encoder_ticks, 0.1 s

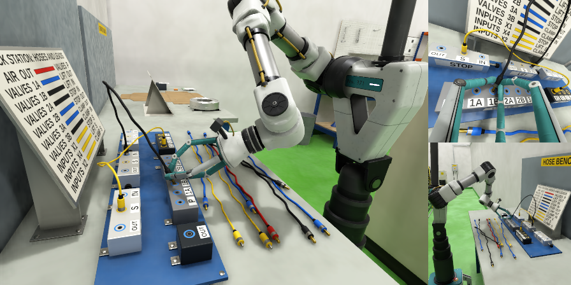R joints 126 -7 -128 103 -114 85 48, 619 0 74, 78 -37 -50, -44 -90 -3, 6, tips 0 -15 199, 4 5 196, -4 6 196. Torso joints 275. Base. Camera 682 523 354, -29 -89 -35, -96 29 6
3485,1974,596,3215,749,3011,2592,6,0,-15,199,4,5,196,-4,6,196,275,0,0,2048

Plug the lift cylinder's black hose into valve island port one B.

3481,1971,595,3215,748,3013,2597,26,0,13,188,-16,-16,183,16,-14,184,275,0,0,2048
